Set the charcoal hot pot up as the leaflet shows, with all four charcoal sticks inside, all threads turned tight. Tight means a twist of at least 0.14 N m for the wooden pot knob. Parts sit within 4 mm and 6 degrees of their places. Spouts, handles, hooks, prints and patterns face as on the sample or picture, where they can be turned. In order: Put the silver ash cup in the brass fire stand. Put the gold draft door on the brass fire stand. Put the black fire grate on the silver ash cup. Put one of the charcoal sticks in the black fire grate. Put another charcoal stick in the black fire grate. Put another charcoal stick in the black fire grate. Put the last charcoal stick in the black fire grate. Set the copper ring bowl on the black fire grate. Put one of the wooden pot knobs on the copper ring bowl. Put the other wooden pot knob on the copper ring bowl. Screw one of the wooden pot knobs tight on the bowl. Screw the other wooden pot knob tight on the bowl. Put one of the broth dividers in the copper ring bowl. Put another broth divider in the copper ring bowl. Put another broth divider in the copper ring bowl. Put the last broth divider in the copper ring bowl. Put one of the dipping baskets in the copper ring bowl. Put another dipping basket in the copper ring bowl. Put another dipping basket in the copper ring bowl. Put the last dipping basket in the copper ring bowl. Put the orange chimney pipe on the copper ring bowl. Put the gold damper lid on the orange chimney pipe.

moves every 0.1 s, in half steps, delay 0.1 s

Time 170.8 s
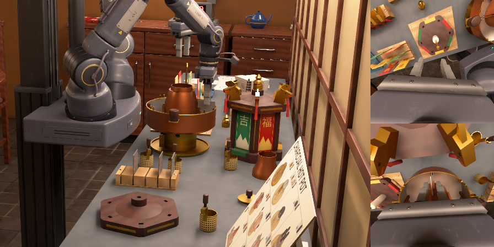C515 R522607723500600500486500401020e477502680 L498583805500600500449500414044e427490797

R487438474500486500500 L506524563
R479466453499474502500 L505518552
R467490426499460502500 L502510532
R457506403500448500500 L500504513
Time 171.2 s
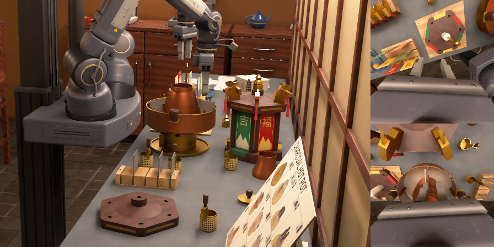C515 R519597716500600500500500400020e470497672 L500588817500600500449500414044e434490798

R451512388500438500500
R447516377500432500500
R447520377500430500500
R445526375500430500500
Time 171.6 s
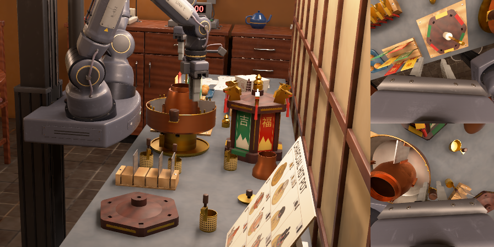C515 R509600692501600500544500410020e461494656 L500588818500600500449500414044e435490799

R447532377500432500500
R445536375497430500500
R447538380497430500500
R446540378497430500500
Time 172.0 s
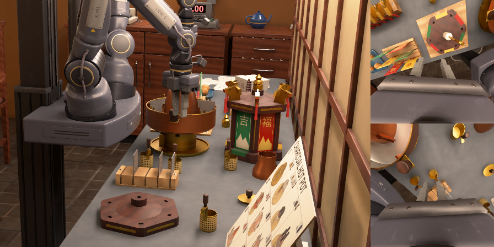C515 R498607667501600500581500441020e449493644 L500588818500600500449500414044e435490799

R451536388500436500500
R456532401500444500500
R469528430498460499500
R479532455497472500500
